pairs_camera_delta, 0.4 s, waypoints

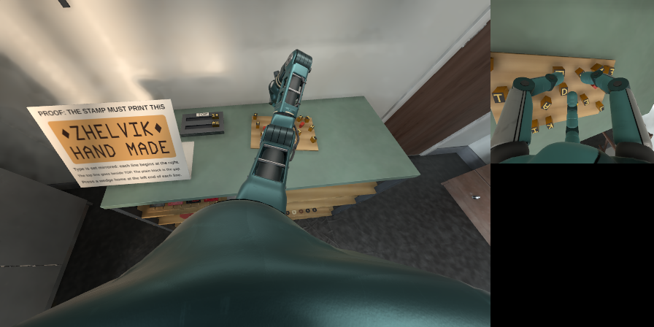R 179 -244 743, 32 36 88, 87 25 -42, 32, tips 0 -24 152, 21 12 152, -21 12 152. Base. Camera 599, 0 -51 -86

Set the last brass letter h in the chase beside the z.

position x=+50 y=+5 z=+11 rotation rx=+5.0 ry=-3.5 rz=-4.2 thumb thumb_x=+0 thumb_y=+0 thumb_z=+0 index index_x=+0 index_y=+0 index_z=+0 middle middle_x=+0 middle_y=+0 middle_z=+0
